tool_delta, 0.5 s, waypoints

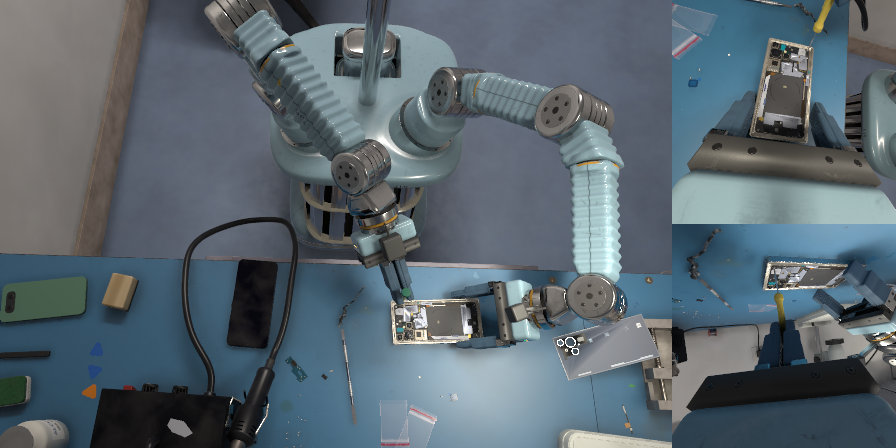R 120 831 176, 32 56 -76, 92 0 39, 8. L 238 907 146, -75 67 -2, -3 0 100, 77. Camera 930, 1 94 34, 100 -1 0

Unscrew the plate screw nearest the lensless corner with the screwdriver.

R503499503470502479492 L500500500500500500490
